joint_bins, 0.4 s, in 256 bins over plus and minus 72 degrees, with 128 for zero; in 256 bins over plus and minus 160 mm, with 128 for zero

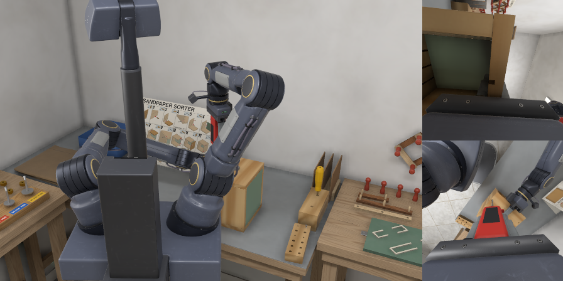R joints -18 -13 1 117 -20 83 -88, 278 -222 370, 0 -2 -100, 93 36 0, 42. L joints 1 93 48 82 31 39 -38, 341 -287 193, -42 -91 0, 0 0 100, 15. Torso joints 581. Base. Camera -1112 -225 1019, 90 2 -43, 2 -100 0

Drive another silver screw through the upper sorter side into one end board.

129 129 127 131 127 124 128 74 128 128 128 128 128 128 128 0 128 128 128 128
